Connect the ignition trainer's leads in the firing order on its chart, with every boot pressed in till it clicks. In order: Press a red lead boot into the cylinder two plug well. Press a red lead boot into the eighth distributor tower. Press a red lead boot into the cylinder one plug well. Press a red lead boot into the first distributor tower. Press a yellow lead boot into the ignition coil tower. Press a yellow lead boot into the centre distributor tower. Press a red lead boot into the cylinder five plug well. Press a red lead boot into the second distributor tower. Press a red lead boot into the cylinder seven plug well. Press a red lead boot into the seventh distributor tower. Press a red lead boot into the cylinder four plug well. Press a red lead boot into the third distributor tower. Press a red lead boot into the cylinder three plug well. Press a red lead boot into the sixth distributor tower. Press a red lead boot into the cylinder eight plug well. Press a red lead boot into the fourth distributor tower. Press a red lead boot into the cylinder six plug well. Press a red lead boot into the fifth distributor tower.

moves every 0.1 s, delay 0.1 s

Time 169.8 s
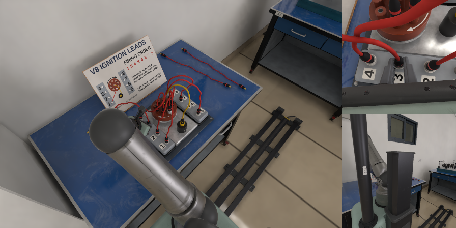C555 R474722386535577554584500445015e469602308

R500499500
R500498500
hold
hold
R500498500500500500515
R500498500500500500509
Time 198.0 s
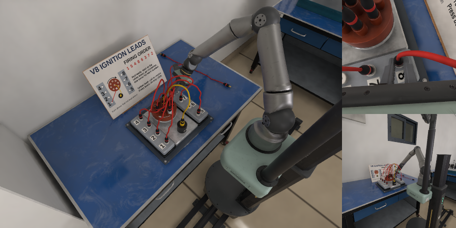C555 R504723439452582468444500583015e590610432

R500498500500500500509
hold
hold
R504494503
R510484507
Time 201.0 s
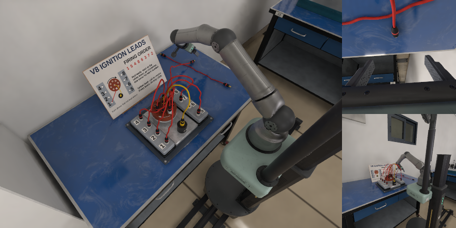C555 R534718522543578546427500568100e554631428

hold
hold
R503511503501500500460
R507522505501501499460
R509531506501501499460
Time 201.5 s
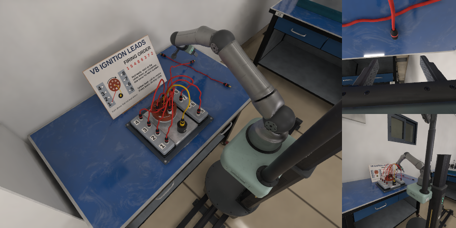C555 R535722522543577547427499568066e554632428

R509533506501501499466
R507533503
R504529502
R502520500501500500500
R500513499
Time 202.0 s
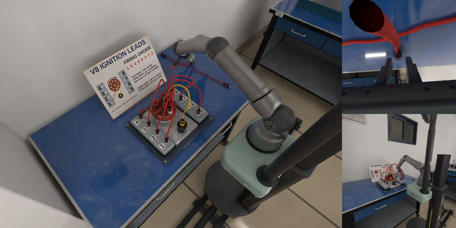C555 R539738525545576547428500569026e552642432

R499507499
hold
hold
R500500500500500500474
hold
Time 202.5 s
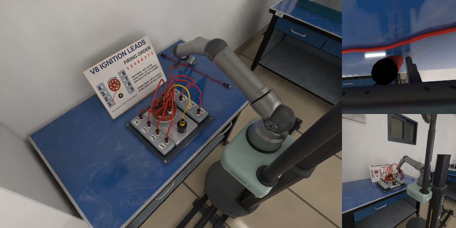C555 R539740524545575548427499569026e551645432

hold
hold
hold
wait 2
R497486498499499501500
R492472495497497502500
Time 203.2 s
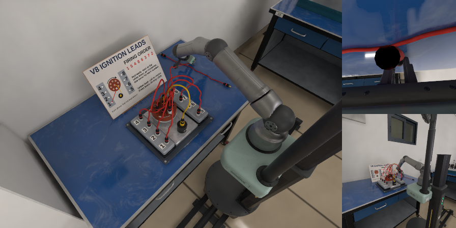C555 R539740524545575548427500569015e551645432

R483463489495494503500
R474463484493490504500
R468464479492488506500
R466466476491488506500
R464470474490487505500
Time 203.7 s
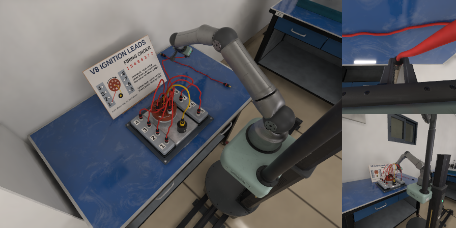C555 R526721516531584545417500556015e556629428

R463472473489486505500
R462474472488486505500
R462475471488487505500
R462477469488487504500
R464478468488486503500
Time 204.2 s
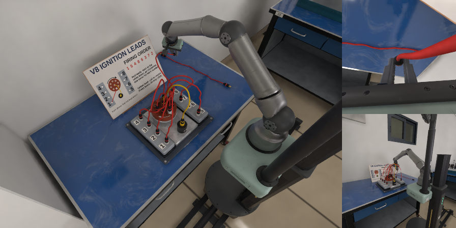C555 R505706501513594532406502533015e560620425

R464480465487486503500
R465482463487487502500
R467484461487487501500
R469487459486487501500
R472489457486487501500
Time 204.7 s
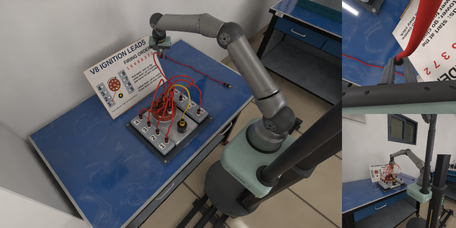C555 R486695480503599510400503507015e558621423

R474492454486487500500
R478494451486487499500
R481497450486487498500
R486498449486488497500
R490500448486488497500
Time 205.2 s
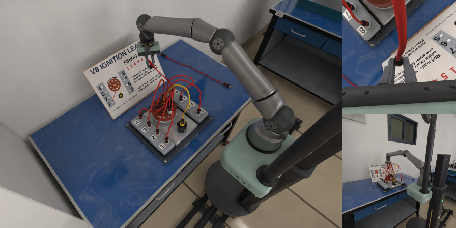C555 R474692454505599485402503481015e551626421

R496500448486487497500
R501500449486487496500
R505499452487488495500
R510499455487488495500
R515501457487488495500
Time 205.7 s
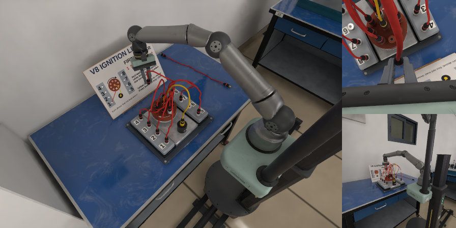C555 R473691427519591464409502458015e547627418

R518507459487488494500
R516521468491492495500
R511533480495496497500
R506532490
R502525496
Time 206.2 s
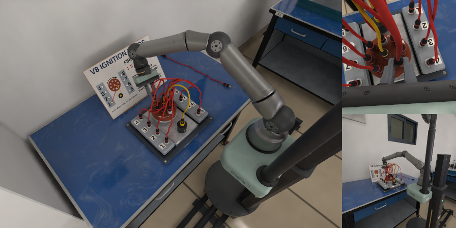C555 R481702410532582453417501444015e547627418

R501513499
R500504501
R500500501
hold
hold
R499501500499499500500
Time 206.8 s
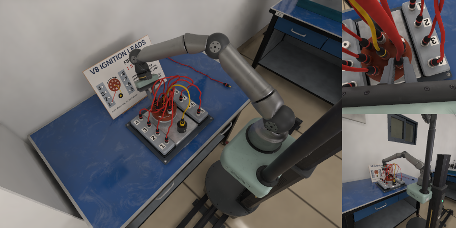C555 R481707409532582453417501444015e547629419

R499503499
R499506499
R500509500
R500510501
R500510500
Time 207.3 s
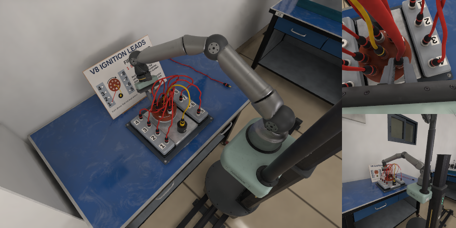C555 R481709409533582452417500444015e546631420

R500511500
R500512500
R500511500
hold
R500503500
